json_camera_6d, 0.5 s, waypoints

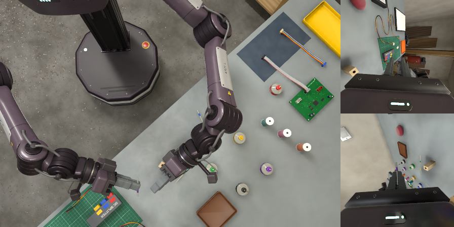R -101 207 783, 87 36 34, -23 -32 92, 3. L -37 212 784, -63 70 33, -42 4 -90, 18. Camera 994, 0 -15 -99
{"right": {"position": [-0.101, 0.207, 0.783], "rotation": [-0.441, 0.876, 0.194, -0.232, -0.321, 0.918], "gripper": 0.003}, "left": {"position": [-0.037, 0.212, 0.784], "rotation": [0.650, 0.709, -0.271, -0.424, 0.043, -0.905], "gripper": 0.018}}

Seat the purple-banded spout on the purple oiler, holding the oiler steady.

{"right": {"position": [-0.080, 0.201, 0.773], "rotation": [-0.483, 0.722, 0.496, -0.083, -0.601, 0.795], "gripper": 0.000}, "left": {"position": [0.072, 0.187, 0.797], "rotation": [0.642, 0.590, -0.490, -0.648, 0.075, -0.758], "gripper": 0.068}}
